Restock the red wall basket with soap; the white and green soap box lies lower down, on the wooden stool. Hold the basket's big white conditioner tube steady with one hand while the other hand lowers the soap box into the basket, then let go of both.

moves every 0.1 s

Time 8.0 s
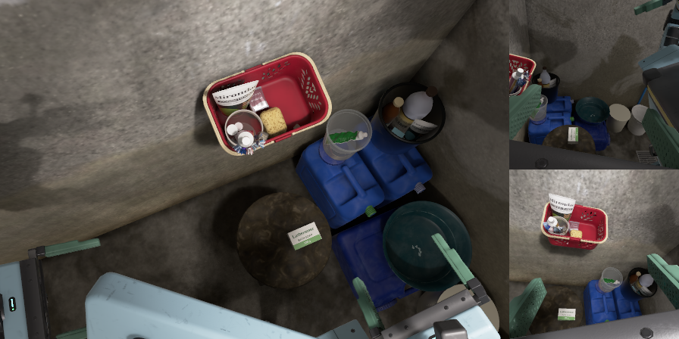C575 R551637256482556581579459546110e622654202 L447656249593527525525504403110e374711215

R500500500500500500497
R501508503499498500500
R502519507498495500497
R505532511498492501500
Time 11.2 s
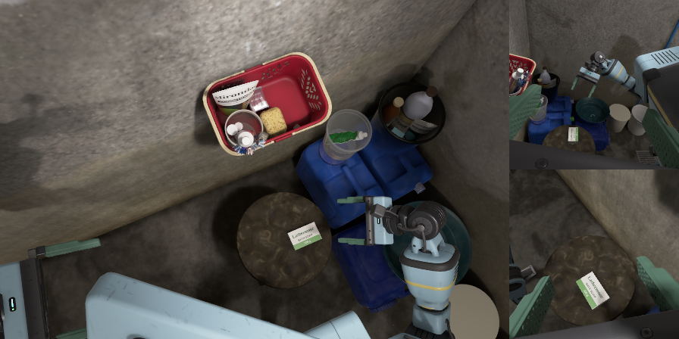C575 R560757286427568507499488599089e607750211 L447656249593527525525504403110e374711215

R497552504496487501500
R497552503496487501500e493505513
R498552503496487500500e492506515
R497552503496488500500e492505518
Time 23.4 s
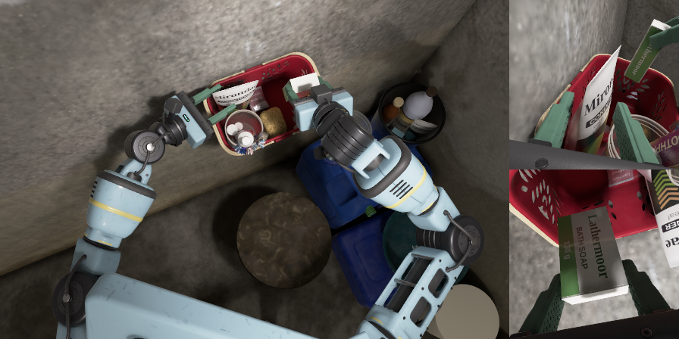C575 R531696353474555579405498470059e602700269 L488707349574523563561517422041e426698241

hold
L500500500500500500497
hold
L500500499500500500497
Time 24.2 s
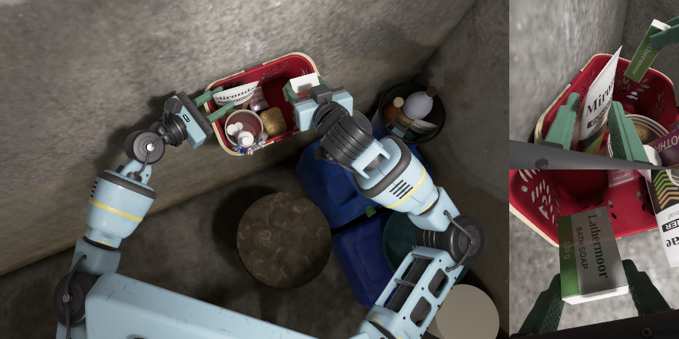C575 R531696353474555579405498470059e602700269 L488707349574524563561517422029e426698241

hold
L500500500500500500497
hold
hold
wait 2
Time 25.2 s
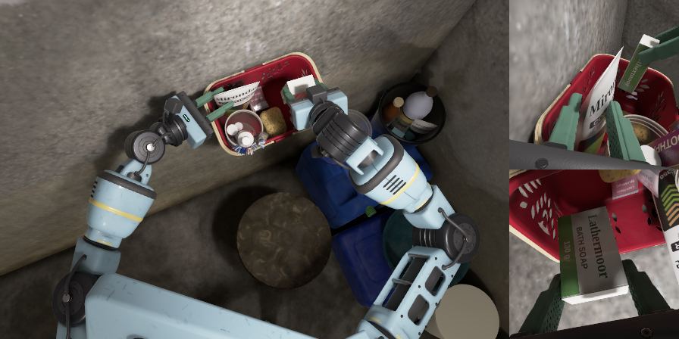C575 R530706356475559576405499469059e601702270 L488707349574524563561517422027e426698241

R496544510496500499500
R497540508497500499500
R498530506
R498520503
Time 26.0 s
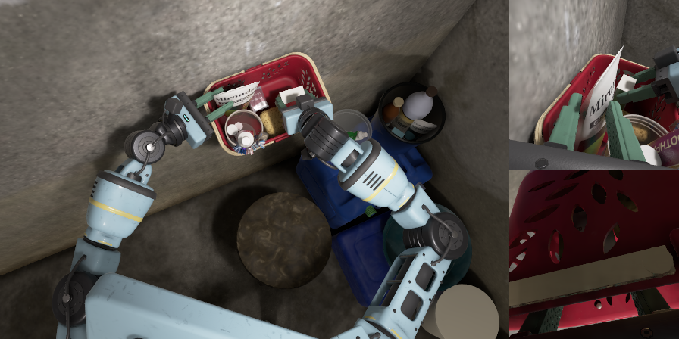C575 R528727360476563574405499470059e599709270 L488707349574524563561517422027e426698241

hold
hold
R500502500499500500511
hold
hold
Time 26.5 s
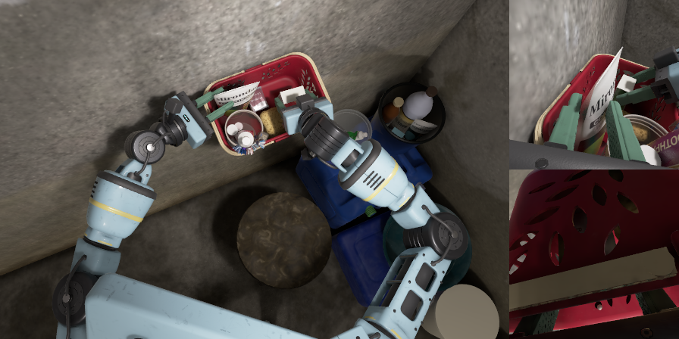C575 R528727360475563574405498469070e599709271 L488707349574524563561517422027e426698241

hold
R501498498
R502494495
R503490493 L500500500501500500540
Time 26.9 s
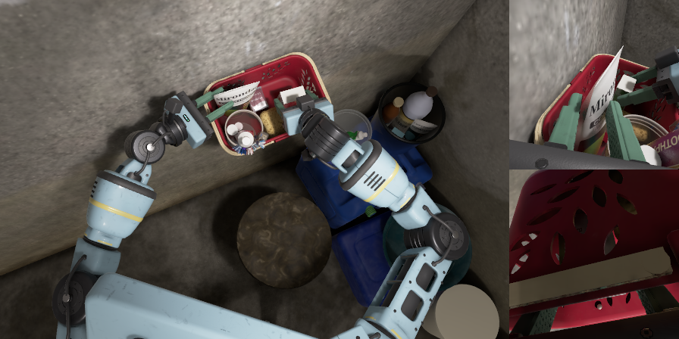C575 R529726359476563574405499470070e599708270 L488707349574524563561516422027e426698241

R503489491 L500500500501500500540
R503489490 L499500500500500500536
R504486488
R505482485500500500515 L497499498
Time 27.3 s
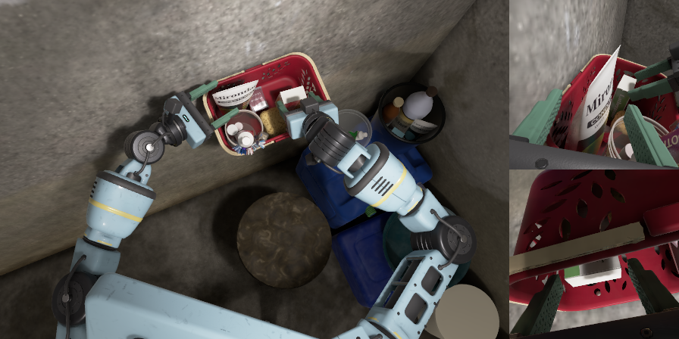C575 R530721355476563574405499470070e602706268 L488707349574523563560517422067e425698241

R506478481 L492497493
R507475478500500500538 L485495488
R507475477 L481494484
R508474477 L476493480
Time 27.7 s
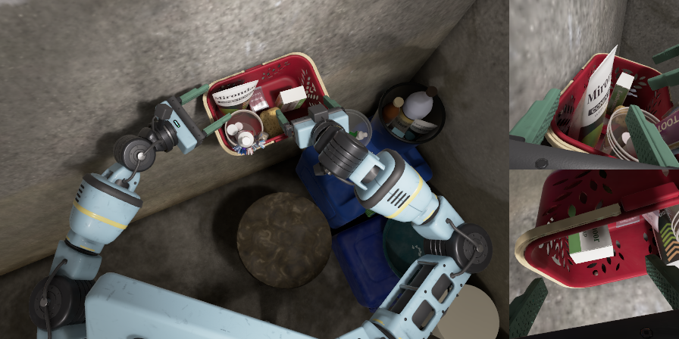C575 R533711346475563574405499469110e607701265 L482705345574523563561517422071e413698239

R508475477 L472492475
R508476479 L469491473500500500513
R506479481 L470491474
R505482484 L475493478500501500529
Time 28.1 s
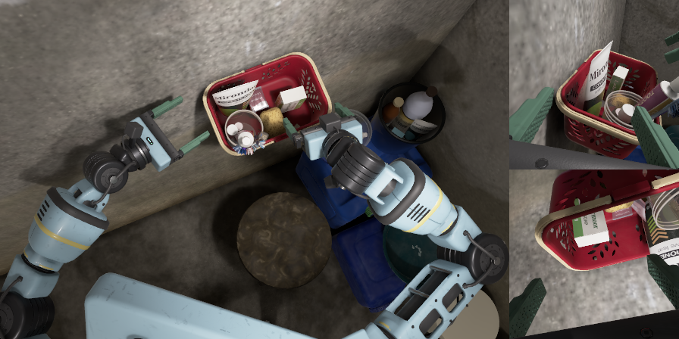C575 R536700336475563574405499469110e611697261 L469701334574523564561517423084e392696232

R505487488 L481495483
R503491493 L488496490
L495498496
R500500500
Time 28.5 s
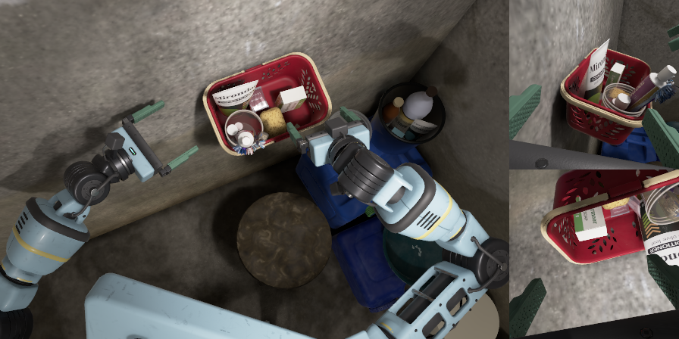C575 R538696333475563574405499469110e612695259 L464700329574523563561517422110e385695228

hold
hold
hold
hold
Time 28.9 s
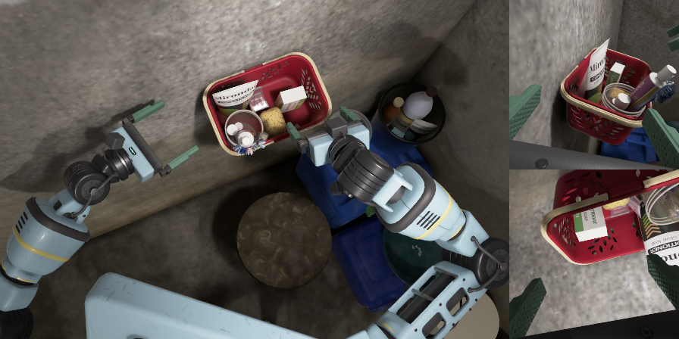C575 R538696333475563574405499469110e612695259 L464700329574523563560517422110e386695228

hold
hold
hold
hold
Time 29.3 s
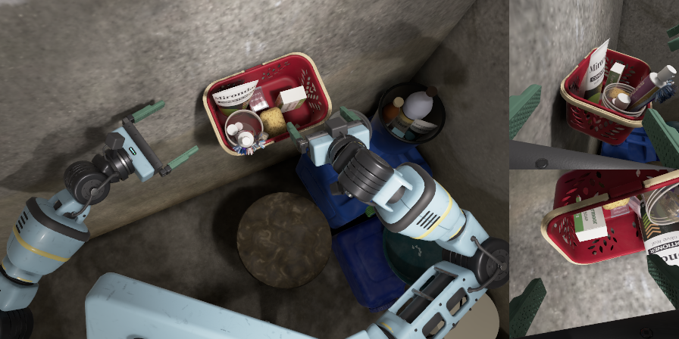C575 R538696333475563574405499469110e612695259 L464700329574523563560517422110e386695228

done
